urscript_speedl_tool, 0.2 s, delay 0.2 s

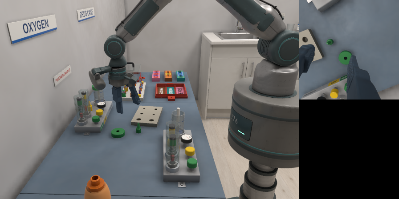R -121 414 867, 2 100 0, -74 1 -67, 72. Base. Camera 549, -1 40 92, 100 2 0

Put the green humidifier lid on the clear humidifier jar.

speedl(in_tool([-0.051, 0.039, 0.172, -0.03, 0.00, -0.09]), a=5)
rq_move(52)
set_base([0.000, 0.000, 0.00])
